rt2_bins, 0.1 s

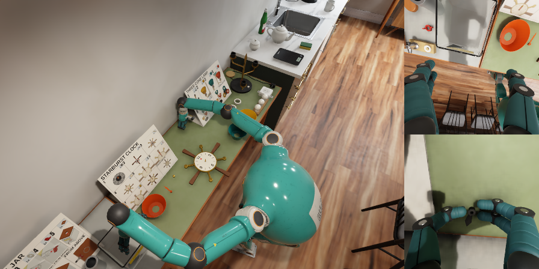R 700 -322 3, 1 1 -100, 0 100 1, 17, tips 0 -17 129, 12 17 130, -12 17 130. L 519 480 291, 0 0 -100, 0 -100 0, 126, tips 0 75 145, 12 -74 147, -12 -74 147. Base. Camera 163 603 1298, 24 -56 -80, -92 -39 0

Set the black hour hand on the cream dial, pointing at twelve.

0 128 128 128 128 128 128 233 128 128 128 128 127 128 128 127 128 128 128 128 128 128 128 0 128 128 128 128 128 128 128 128 128 128 128 128
